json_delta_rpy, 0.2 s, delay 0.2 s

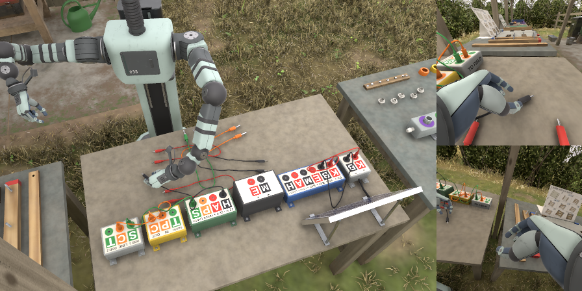R 350 -368 255, 5 53 -85, 99 -10 0, 14, tips 12 21 104, 13 58 105, 6 36 62, -8 34 55. L 511 14 41, -51 -49 -70, -69 72 0, 16, tips 12 -20 104, 12 -59 106, 5 -37 62, -9 -34 56. Base. Camera 1229 255 1238, -58 3 -81, 6 100 0

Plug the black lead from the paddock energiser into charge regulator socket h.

{"right": {"grip": 0.18}, "left": {"position": {"x": 0.1, "y": -0.1, "z": -0.3}}}
